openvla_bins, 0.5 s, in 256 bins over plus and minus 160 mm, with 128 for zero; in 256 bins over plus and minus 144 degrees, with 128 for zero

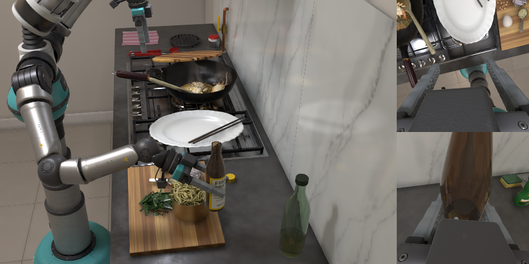R 66 149 1263, 90 43 7, -19 53 -82, 54. L -184 -305 1593, 11 83 55, -3 55 -83, 80. Camera 1022, 0 -83 -55

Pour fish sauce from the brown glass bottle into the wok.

154 43 170 128 124 125 140 128 128 128 128 128 128 255
